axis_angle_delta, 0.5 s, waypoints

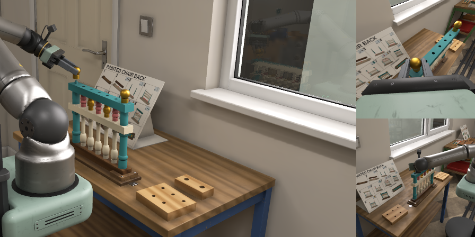R 390 421 320, 61 -61 -50, -71 -71 0, 30. Base. Camera -441 -921 657, 68 66 -31, 71 -70 7

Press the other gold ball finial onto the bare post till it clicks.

position: 0.0 0.0 -1.0; rotation: 0.80 0.59 0.04 0.9; gripper: 0.1
base: 0.0 0.0 0.0
